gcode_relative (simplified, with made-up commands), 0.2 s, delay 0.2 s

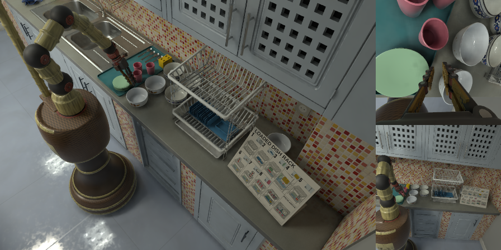R 468 4 75, 17 -39 -91, 39 -82 42, 24. Base. Camera -260 -1282 1424, 43 44 -79, 71 -70 0

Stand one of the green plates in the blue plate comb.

G91 G1 X-5.5 Y11.4 Z-1.7 A-0.1 B0.0 C-0.1 S23.8
